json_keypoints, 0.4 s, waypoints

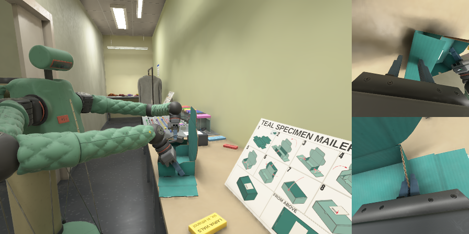R 819 -189 21, 54 9 -84, 17 -99 0, 2. L 747 105 69, 8 -49 -87, 15 -85 50, 42. Base. Camera 918 -970 404, -15 97 -17, 99 15 -1
{"right": {"points": [753.9, -199.7, 121.5, 816.9, -177.6, 21.1, 820.8, -199.7, 21.2]}, "left": {"points": [737.4, 164.5, 172.7, 751.9, 79.0, 84.2, 742.7, 131.6, 53.4]}, "base": [0.0, 0.0, 0.000]}

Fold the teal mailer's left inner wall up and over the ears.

{"right": {"points": [754.3, -198.2, 115.8, 817.5, -178.5, 15.2, 820.8, -198.3, 15.4]}, "left": {"points": [745.9, 115.9, 181.3, 760.5, 30.2, 92.9, 751.3, 83.0, 62.0]}, "base": [0.0, -0.1, 0.000]}
